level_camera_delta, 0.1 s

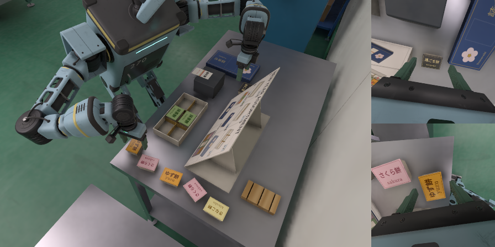R -203 786 497, 1 100 -1, -93 1 37, 80. L 260 713 829, 1 100 0, 54 -1 84, 80. Base. Camera 1677, 0 80 60, 100 0 0

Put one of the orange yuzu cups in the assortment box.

R500503500 B500500500
